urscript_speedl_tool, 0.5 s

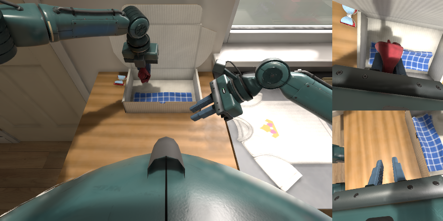R 85 384 282, -70 71 0, 1 1 100, 22. L -81 405 495, 1 97 24, 100 0 -7, 18. Base. Head 0 53. Camera 528, 0 80 60, 100 0 0

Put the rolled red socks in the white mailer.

speedl(in_tool([0.000, 0.000, 0.000, 0.00, 0.00, 0.00]), a=5) # right
rq_move(205) # right
speedl(in_tool([0.019, 0.002, 0.152, 0.03, 0.02, -0.11]), a=5) # left
rq_move(214) # left
set_base([0.000, 0.000, 0.000])
set_head([0.00, 0.00])
